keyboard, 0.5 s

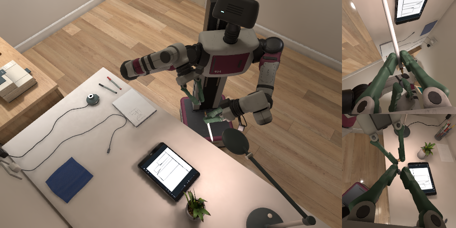R 103 754 504, 43 62 -66, -84 0 -55, 8. L 142 807 450, -74 67 4, -36 -34 -87, 7. Camera 1062, -1 86 50, 100 1 0

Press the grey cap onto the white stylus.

R> d4 f4 s5 l1 x7 L> x7
